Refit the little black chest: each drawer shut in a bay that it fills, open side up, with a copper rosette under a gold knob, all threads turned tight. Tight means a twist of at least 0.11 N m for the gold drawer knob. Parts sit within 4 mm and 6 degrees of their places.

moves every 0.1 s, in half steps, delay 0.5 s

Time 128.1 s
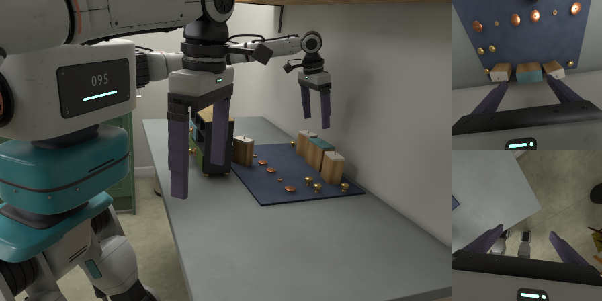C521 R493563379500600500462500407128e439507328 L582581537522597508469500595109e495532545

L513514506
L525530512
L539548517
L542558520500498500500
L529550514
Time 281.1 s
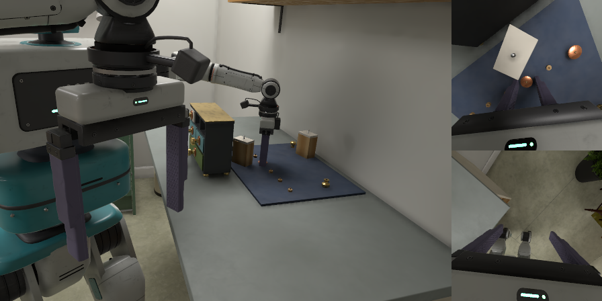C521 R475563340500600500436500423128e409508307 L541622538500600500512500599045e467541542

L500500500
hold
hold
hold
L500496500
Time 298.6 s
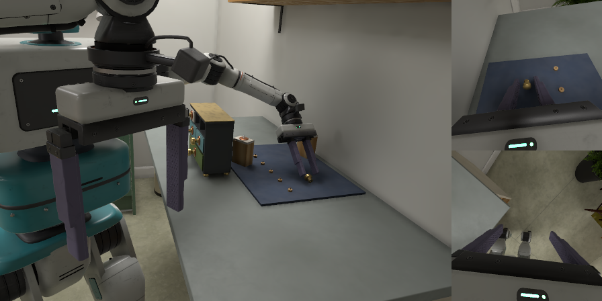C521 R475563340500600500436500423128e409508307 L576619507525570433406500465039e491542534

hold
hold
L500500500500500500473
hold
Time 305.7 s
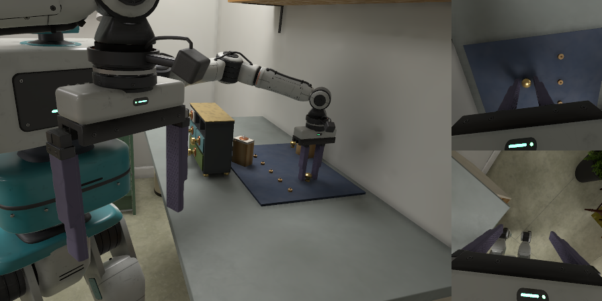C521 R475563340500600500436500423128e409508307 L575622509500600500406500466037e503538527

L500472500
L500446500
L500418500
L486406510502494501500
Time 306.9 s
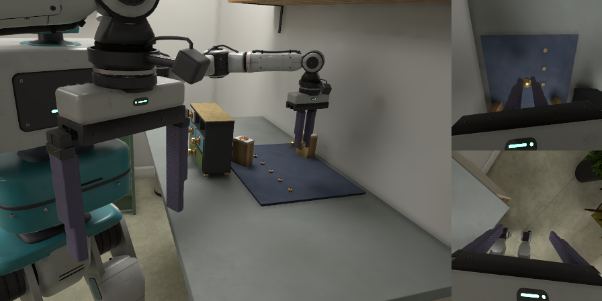C521 R475563340500600500436500423128e409508307 L562594516501600500413501450023e489536535

L410502551497466501500e408500504
L430500541499472502500e433502500
L454500525499482502500e459498497
L475502513499490502500e480496498
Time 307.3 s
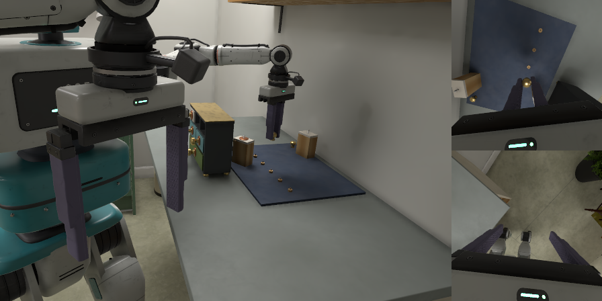C521 R475563340500600500436500423128e409508307 L536594531501600501436501423023e465533542

L487500506e490500499
L495500503
L499500502
hold
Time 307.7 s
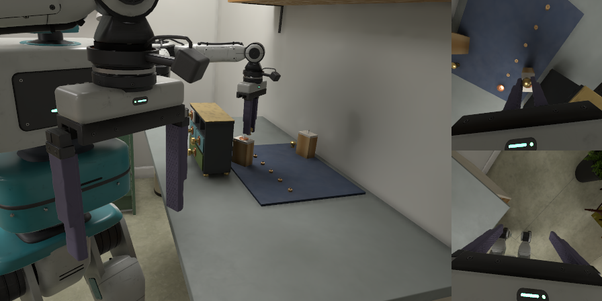C521 R475563340500600500436500423128e409508307 L524594538501600500450500413023e448534543

L500500500
hold
hold
L500502500500498500500
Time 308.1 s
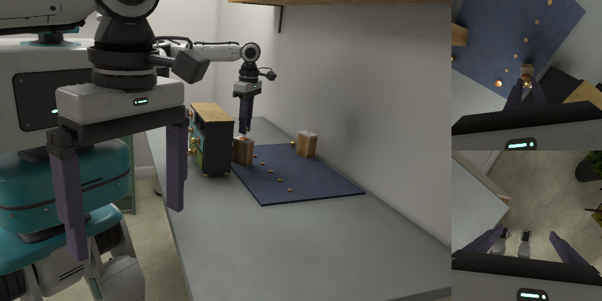C521 R475563340500600500436500423128e409508307 L522594539500600500452500412023e447534542

L500504500
L500506500
L500510500
L500512500
L500510500
L500510500
L500510500
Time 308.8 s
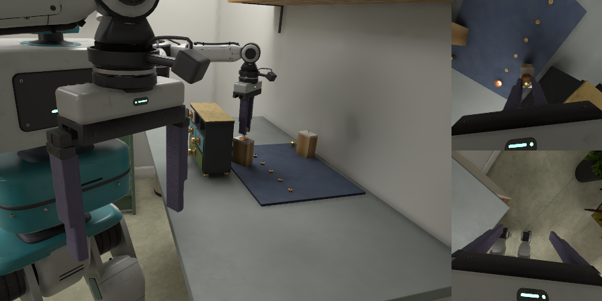C521 R475563340500600500436500423128e409508307 L522595539500600500453500412023e447534542

L500508500
hold
hold
L500512500
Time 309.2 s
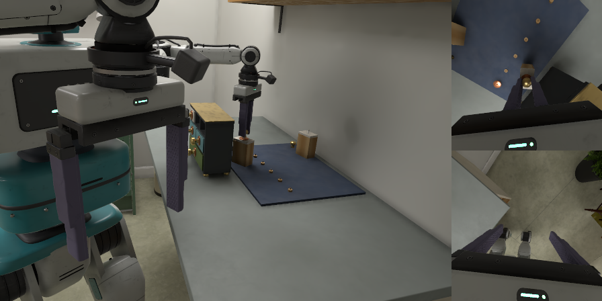C521 R475563340500600500436500423128e409508307 L522597539500600500453500412023e447534542

L500516500500508500500
L500516500500548500500
L500516500499592502500e502508501
L500516500501612503500e504514501
L500516500499616502500
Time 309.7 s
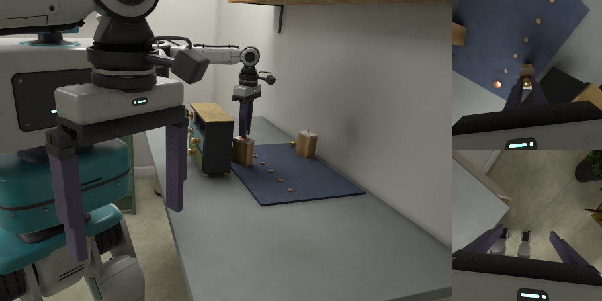C521 R475563340500600500436500423128e409508307 L522597539500600500453500412023e447534542

L500516500499616502500
L498516499499616502500e500508500
L498516499499614502500e500508500
L498516499499614502500e500506500
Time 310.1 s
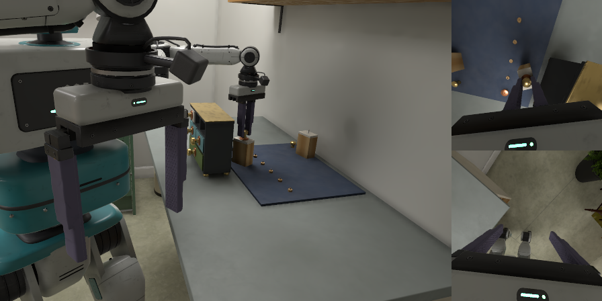C521 R475563340500600500436500423128e409508307 L522597539501600500412501452023e447536543

L498516499499616502500e502510501
L498516499501616503500e502510501
L498516499501616503500e500502500
L498514499499616502500e500504500
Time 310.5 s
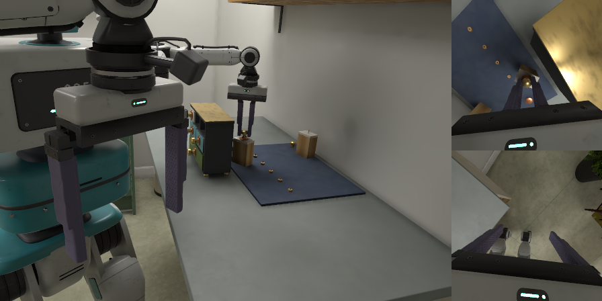C521 R475563340500600500436500423128e409508307 L522598539501600500412501547023e447536543

L497514501499614502500e500506500
L497514501499614502500e500506500
L497514501501616503500e502508501
L497514501501616503500
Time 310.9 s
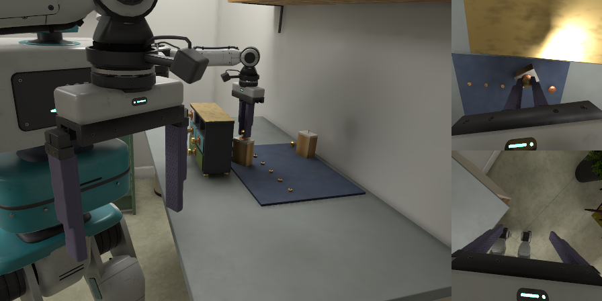C521 R475563340500600500436500423128e409508307 L522598539501600501469500595023e447537543

L497514501499616502500
L497514501499614502500
L497514501500614500500e497510501
L499514502500616500500e500510500
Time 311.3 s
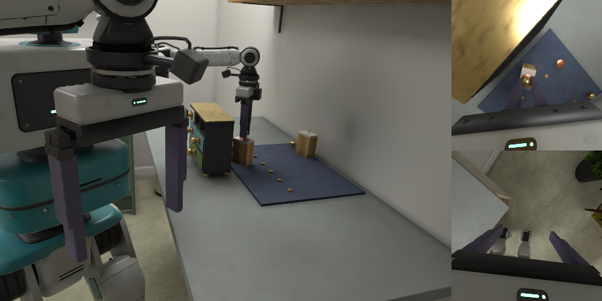C521 R475563340500600500436500423128e409508307 L522598539501600500562499578023e447538543

L499514502501616503500e500506500
L499514502501614503500e500504500
L499514502500614500500e498504499
L499514502500612500500e497502501
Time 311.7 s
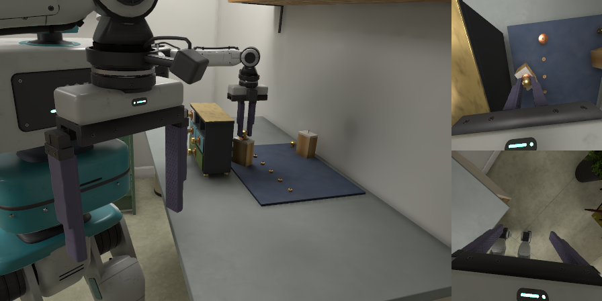C521 R475563340500600500436500423128e409508307 L522598539501600500599499514023e447538543

L499514502499598502500e500504500
L499514502499580502500e500504500
L500514500499554502500e500504500
L500514500499530502511
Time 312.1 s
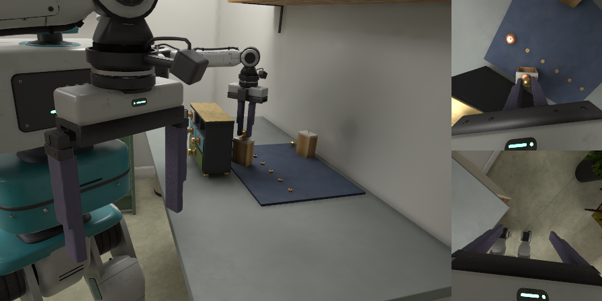C521 R475563340500600500436500423128e409508308 L522598539501600500574500433023e447539543

L500514500499514502500
hold
hold
hold
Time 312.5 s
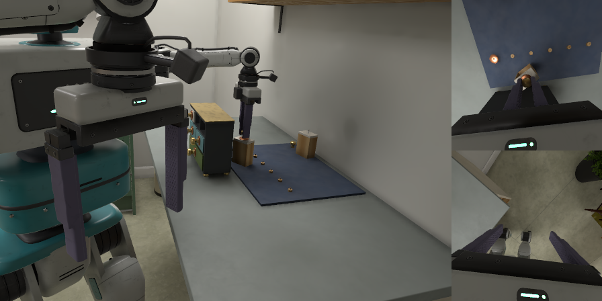C521 R475563340500600500436500423128e409508307 L522598539500600500523500403023e447539543

hold
L500500500500494500500
L499500502500456500500
L500500500500414500500
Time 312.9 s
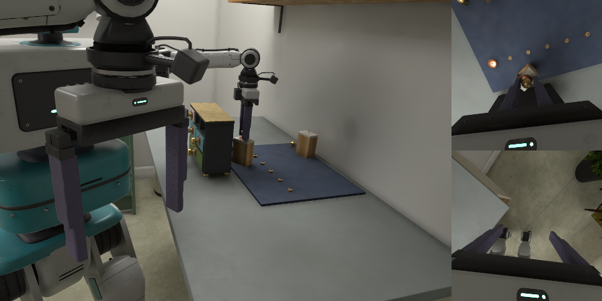C521 R476563340500600500436500423128e409508307 L522600539500600500517500402034e447539543

L500500500500396500500e499500502
L500498500500392500500
L500498500502392501500e499502502
L500500500502392501500
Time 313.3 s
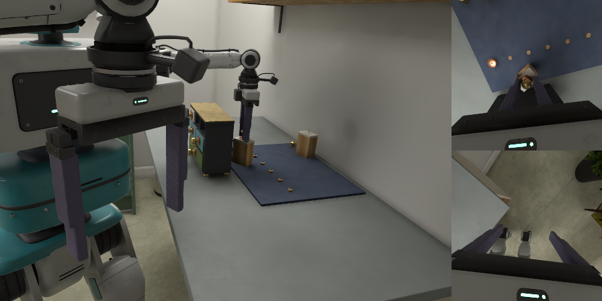C521 R475563340500600500436500423128e409508307 L522599539500600500531500405034e447539543

L500500500500392500500
L500500500500394500500e500496500
L500498500500394500500
L500498500500392500500e502504501
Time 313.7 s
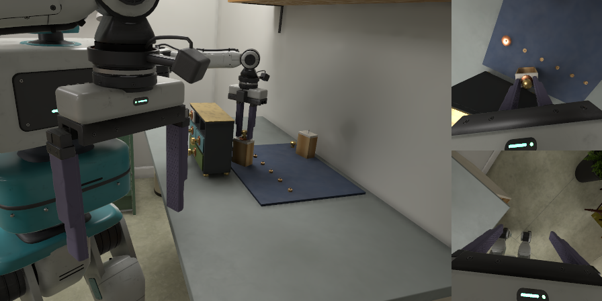C521 R475563340500600500436500423128e409508307 L522599539500600500591500458034e447539543

L500500500500392500500
L500500500500394500500
L500500500500394500500
L500498500500392500500e500498500
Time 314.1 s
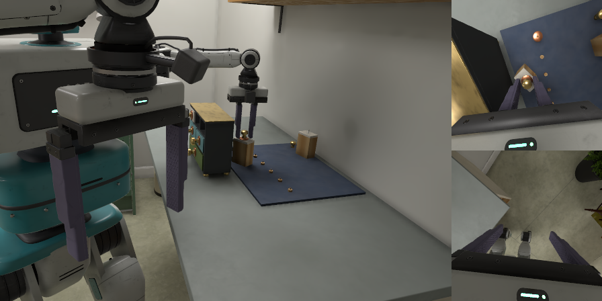C521 R475563340500600500436500423128e409508308 L522599539500600500588500548034e447538543

L500498500500392500500
L500500500500394500500e500498500
L500500500500394500500
L500498500500392500500e500498500
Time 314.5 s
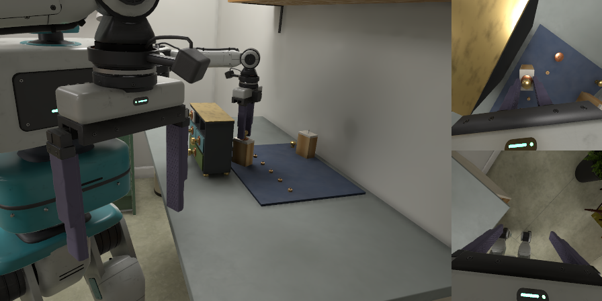C521 R475563340500600500436500423128e409508307 L522599539500600500525500597034e447537543

L500498500500392500500
L500500500500392500500e500496500
L500500500500394500500
L500500500500402500478e500498500
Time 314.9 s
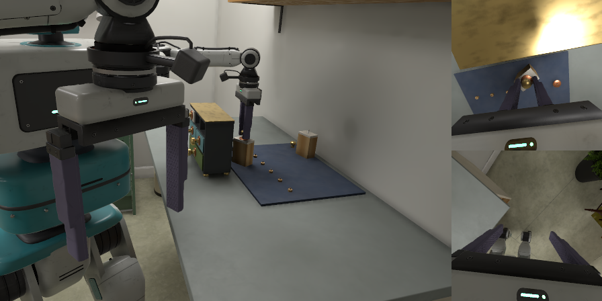C521 R475563340500600500436500423128e409508308 L522599539500600500454500589034e447536543

L500500500500438500500
hold
hold
hold
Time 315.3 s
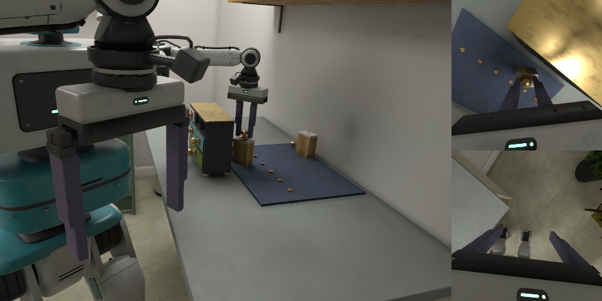C521 R475563340500600500437500423128e409508308 L522598539500600500404499526034e447535543

hold
L500504500
L500506500500506500500
L500508500498546499500
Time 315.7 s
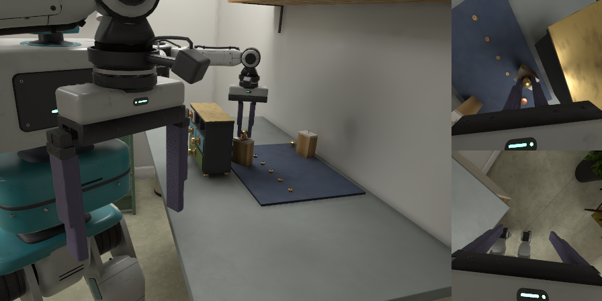C521 R475563340500600500436500423128e409508308 L522598539499600500400499500024e447535543

L500508500498588499500
L500508500500606500500e496510501
L500506500500610500500e500510500
L500508500500610500500
L498508499500610500500e500506500
L497508501500610500500e500508500
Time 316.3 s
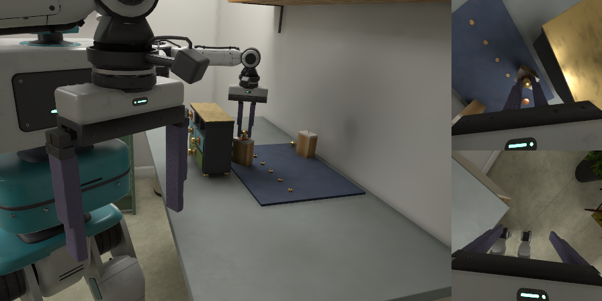C521 R475563340500600500436500423128e409508307 L522598539500600500403500524024e447535543

L499508502500610500500e500506500
L497508501499610502500e502508501
L497508501499610502500e500504500
L497508501500610500500e500504500
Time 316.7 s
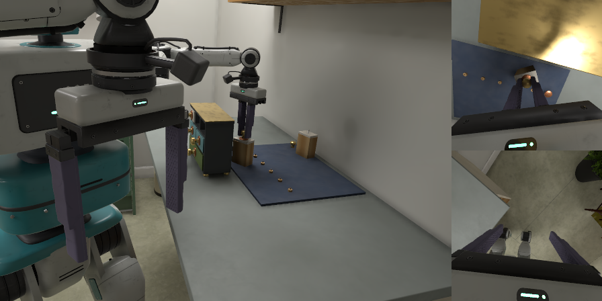C521 R475563340500600500436500423128e409508308 L522598539500600500452500588024e447537543

L497508501502610501500e500506500
L499508502502612501500e500504500
L499508502500612500500e498500499
L499508502500610500500e500504500
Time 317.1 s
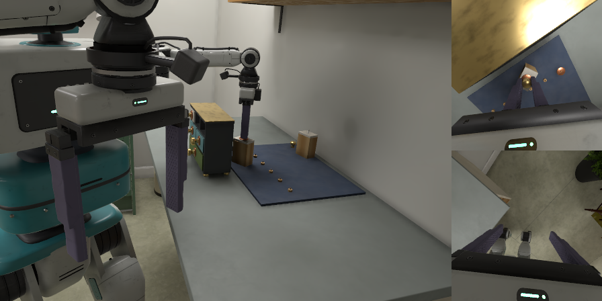C521 R475563340500600500436500423128e409508307 L522598539500600500533500595024e447538543

L499508502500610500500e500506500
L499508502500610500500e500504500
L499508502500610500500e500504500
L499508502500610500500e500504500
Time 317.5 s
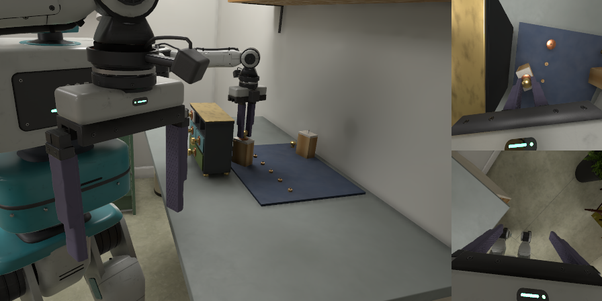C521 R475563340500600500436500423128e409508307 L522598539500600500592500538024e447538543

L499508502500608500500e500504500
L499508502500594500500e500502500
L499508502500578500500e500502500
L499508502500554500500e500502500
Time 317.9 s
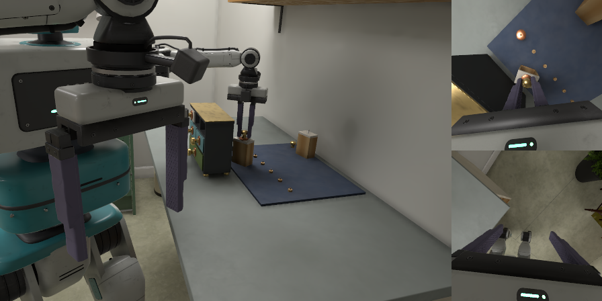C521 R475563340500600500436500423128e409508307 L522599539500600500590500457024e447539543

L499508502500530500510
L499508502500514500500
hold
hold
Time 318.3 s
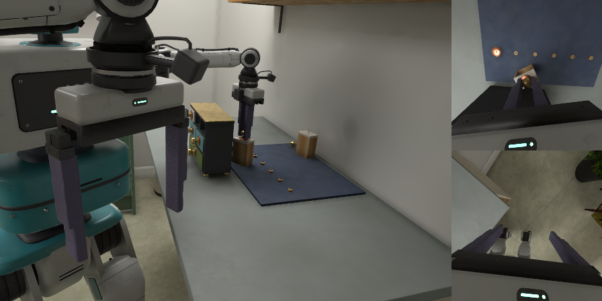C521 R475563340500600500436500423128e409508307 L522599539500600500537500407024e447539543

hold
hold
L500500500500492500500
L500500500500454500500
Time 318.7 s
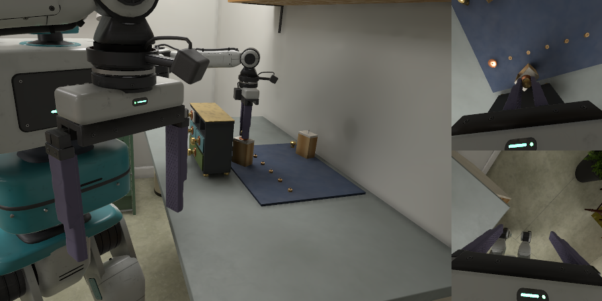C521 R475563340500600500436500423128e409508308 L522599539500600500517500401024e447539543

L500498500500414500500e502500501
L500498500500396500500
L501498498500394500500
L500498500500394500500e502498501
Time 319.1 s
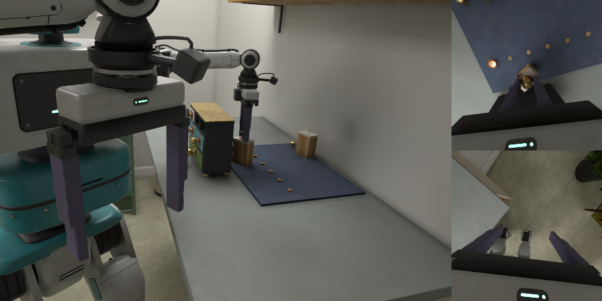C521 R475563340500600500436500423128e409508308 L522599539500600500518500402034e447539543

L500498500500392500500
L500500500500392500500e500500500
L500500500500394500500
L500498500500394500500
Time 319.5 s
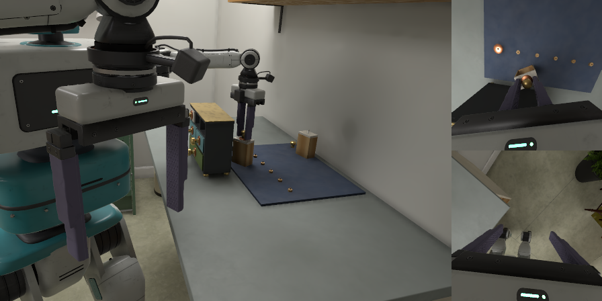C521 R475563340500600500436500423128e409508308 L522599539500600500574500432034e447538543

L500498500499392502500e502498501
L500498500499392502500
L500500500500392500500e500500500
L500498500500392500500
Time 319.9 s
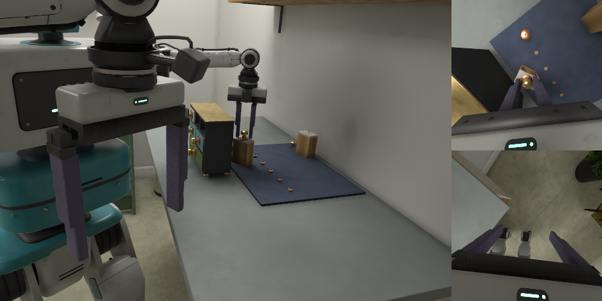C521 R475563340500600500436500423128e409508307 L522599539500600500600500508034e447538543

L500498500500394500500
L500498500500394500500e500498500
L500498500500392500500
L500498500500392500500
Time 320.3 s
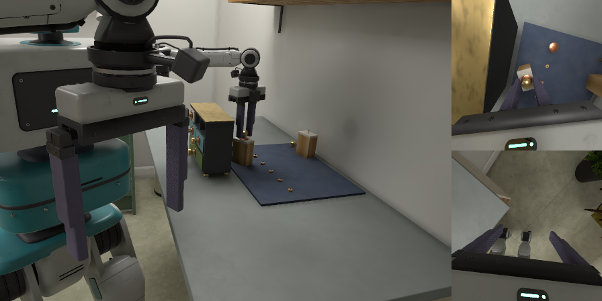C521 R476563340500600500436500423128e409508307 L522599539500600500561500579034e447537543

L500498500500394500500e500498500
L500500500500394500500
L500500500500392500500
L500498500500392500500e500498500
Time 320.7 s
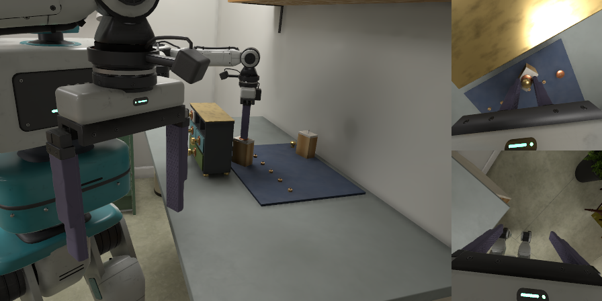C521 R475563340500600500436500423128e409508307 L522598539500600500483500599034e447536543

L500498500498400499478
L500500500498440499500
L500500500500480500500
hold
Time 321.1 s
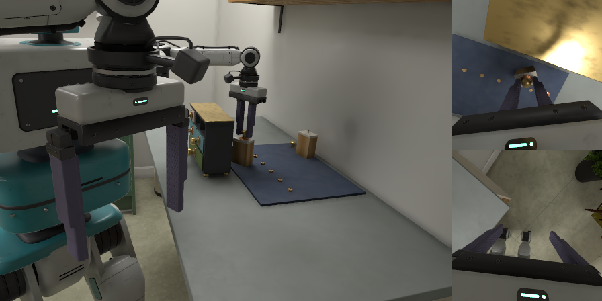C521 R475563340500600500436500423128e409508307 L522598539500600500416500555034e447535543

hold
hold
hold
hold
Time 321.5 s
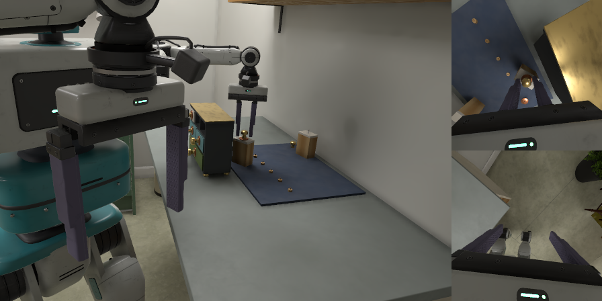C521 R475563340500600500436500423128e409508307 L522598539500600500400500499024e447535542

L500504500
L500508500500508500500
L500508500500546500500
L500508500500588500500
L500508500500606500500e500508500
L500508500500610500500e502514501
L498508499500610500500e500510500
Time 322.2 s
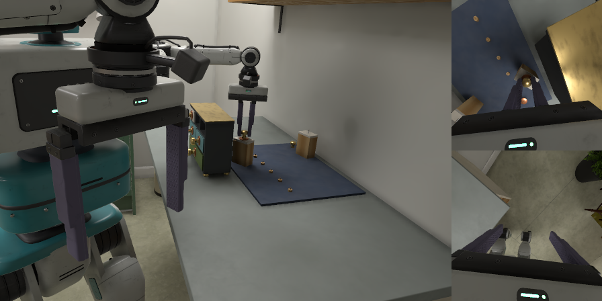C521 R475563340500600500436500423128e409508307 L522598539500600500400500500023e447535543

L498508499500610500500e500506500
L498508499499610502500e502508501
L497508501499610502500e502508501
L497508501500610500500
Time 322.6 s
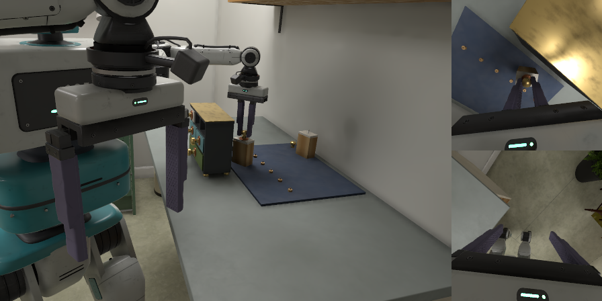C521 R475563340500600500436500423128e409508308 L522598539500600500420500560023e447536543

L497508501500610500500
L497508501499610502500e500504500
L497508501501610503500e502510501
L497508503502610501500
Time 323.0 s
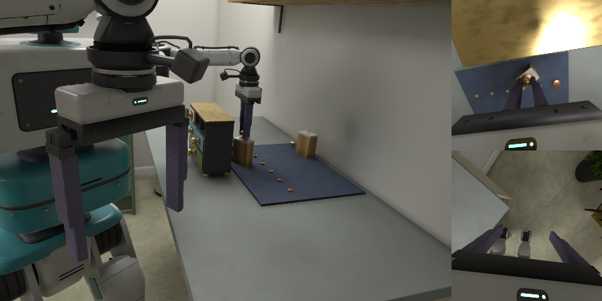C521 R475563340500600500436500423128e409508307 L522598539500600500502500600023e447537543

L499508504500610500500
L499508504500610500500
L499508502502610501500e502508501
L499508502502610501500
